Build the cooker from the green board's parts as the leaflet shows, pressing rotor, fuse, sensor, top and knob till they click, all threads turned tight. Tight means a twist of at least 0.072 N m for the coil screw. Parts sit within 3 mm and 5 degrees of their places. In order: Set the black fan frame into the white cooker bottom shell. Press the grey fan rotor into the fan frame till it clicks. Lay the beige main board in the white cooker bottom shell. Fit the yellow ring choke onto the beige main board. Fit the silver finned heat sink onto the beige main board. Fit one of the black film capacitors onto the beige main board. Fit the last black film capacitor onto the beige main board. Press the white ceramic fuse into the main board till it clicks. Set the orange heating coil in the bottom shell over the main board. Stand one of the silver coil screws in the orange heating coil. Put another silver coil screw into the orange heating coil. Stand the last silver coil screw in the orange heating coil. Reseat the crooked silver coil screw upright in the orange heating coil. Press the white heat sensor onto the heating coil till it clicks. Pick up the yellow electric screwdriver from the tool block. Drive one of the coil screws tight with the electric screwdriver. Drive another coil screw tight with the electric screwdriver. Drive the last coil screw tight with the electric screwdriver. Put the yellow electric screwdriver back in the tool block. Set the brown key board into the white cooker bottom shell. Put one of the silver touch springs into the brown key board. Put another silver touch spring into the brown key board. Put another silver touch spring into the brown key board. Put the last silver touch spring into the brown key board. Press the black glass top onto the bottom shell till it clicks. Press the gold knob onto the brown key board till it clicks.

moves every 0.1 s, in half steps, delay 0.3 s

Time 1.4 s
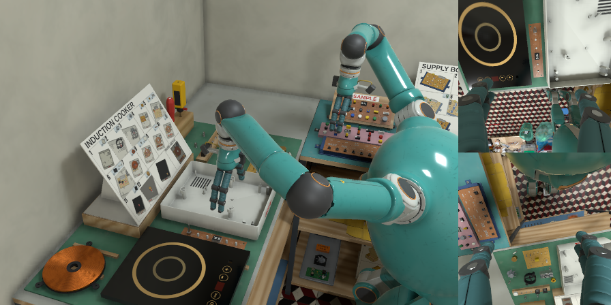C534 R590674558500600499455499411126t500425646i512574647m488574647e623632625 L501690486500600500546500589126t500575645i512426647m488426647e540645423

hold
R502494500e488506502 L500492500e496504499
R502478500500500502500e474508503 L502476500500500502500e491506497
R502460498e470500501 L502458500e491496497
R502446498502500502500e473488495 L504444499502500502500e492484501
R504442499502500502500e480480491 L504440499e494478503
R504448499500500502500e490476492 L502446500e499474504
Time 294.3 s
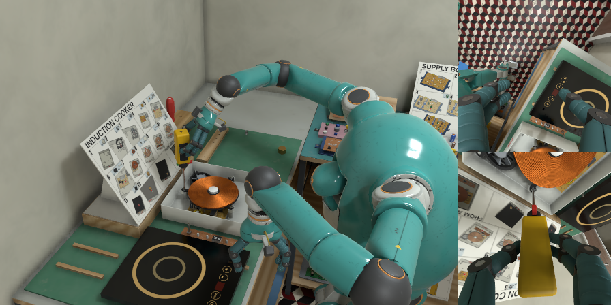C534 R464692541441577476537499407035t500474645i512527646m488526647e547660612 L518696425501600500401501489078t500548646i512453647m488453647e557642363

hold
hold
hold
hold
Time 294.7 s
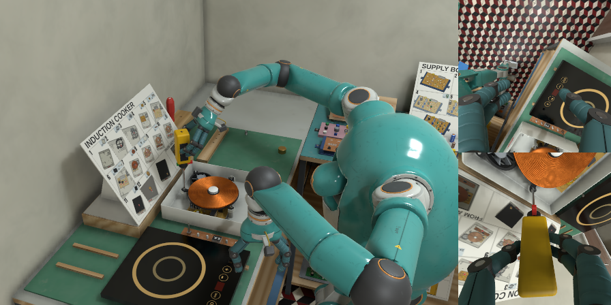C534 R464692541441577476537500407035t500474645i512527646m488526647e547660612 L518696425501600500401501489078t500548646i512453647m488453647e557642363

hold
hold
R500502500
R502506499
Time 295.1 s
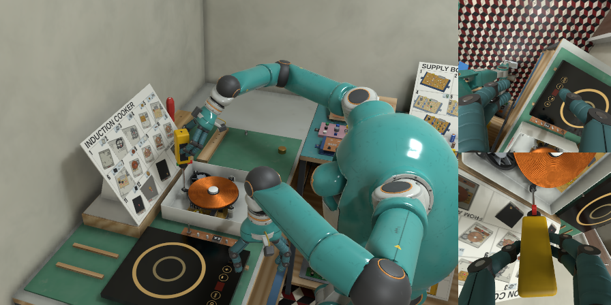C534 R464692541441577476537500407035t500474645i512527646m488526647e547660612 L518696425501600500401501489078t500548646i512453647m488453647e557642363

R503508501
R501510502
hold
R500512500
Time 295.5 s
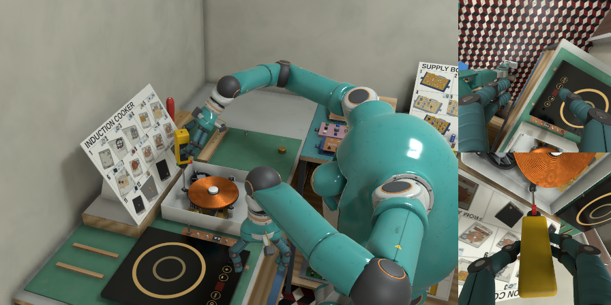C534 R464692541440577476537500407035t500475645i512527646m488526647e547660612 L518696425501600500401501489078t500548646i512453647m488453647e557642363

R500512500501500497500
hold
hold
hold
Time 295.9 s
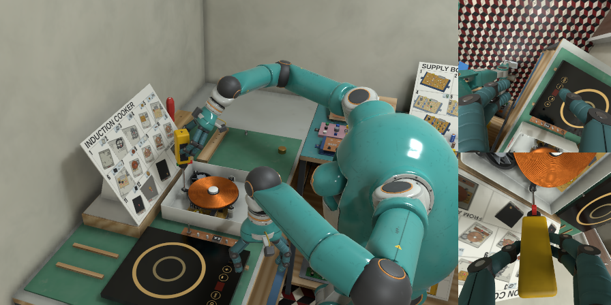C534 R464692541440576476537500407035t500475645i512527646m488526647e547660612 L518696425501600500401501489078t500548646i512453647m488453647e557642363

hold
hold
hold
hold
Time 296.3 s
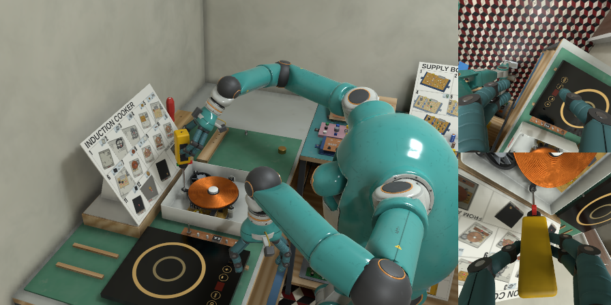C534 R464692541440577476537500407035t500475645i512527646m488526647e547660612 L518696425501600500401501489078t500548646i512453647m488453647e557642363

hold
hold
Rt500536482m500467486
R501512502
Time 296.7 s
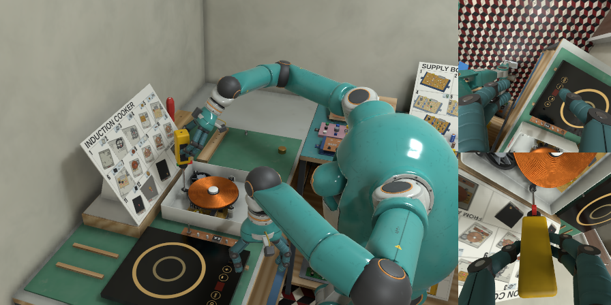C534 R464692541440577476537500407035t500475645i512527646m488526647e547661612 L518696425501600500401501489078t500548646i512453647m488453647e557642363

hold
hold
hold
hold
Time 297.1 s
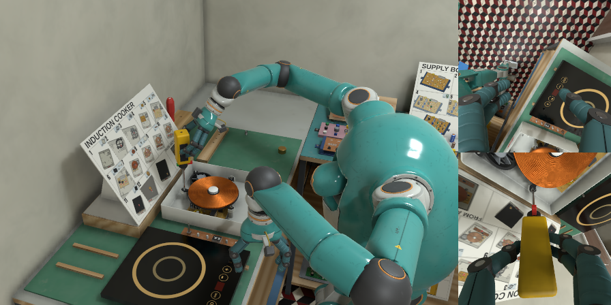C534 R464693541440577476537500407035t500475645i512527646m488526646e547661612 L518696425501600500401501489078t500548646i512453647m488453647e557642363

hold
hold
R500512500
hold
